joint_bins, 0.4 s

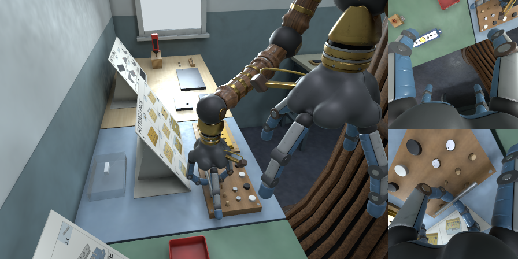R joints 32 16 -68 76 15 -83 41, 569 -72 37, 0 -1 -100, 99 -14 0, 7, tips 0 -13 162, 139 0 164, 0 13 163, -143 0 160. L joints 71 49 -98 129 52 -109 159, 491 239 362, 0 -1 -100, 26 -97 0, 195, tips 0 110 179, 110 0 179, 0 -110 179, -110 0 179. Torso joints 658. Base. Camera 785 516 672, -23 -80 -56, -96 28 -2

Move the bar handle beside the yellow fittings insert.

140 121 128 147 122 113 121 0 128 129 127 119 128 135 128 126 127 136 128 133 128 128 128 128 128 128 128 255 128 128 128 128 128 128 128 128 128 128 128 128 128 128 128 128
